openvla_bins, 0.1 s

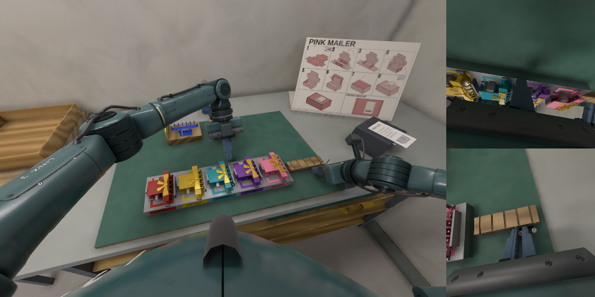R 316 72 556, -15 9 99, 97 -17 16, 8. L 20 23 559, 17 94 30, 97 -21 12, 0. Base. Head 0 46. Camera 1309, 0 -70 -72

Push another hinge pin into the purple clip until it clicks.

128 128 126 126 128 128 0 128 128 128 128 128 128 0 128 128 128 128 128
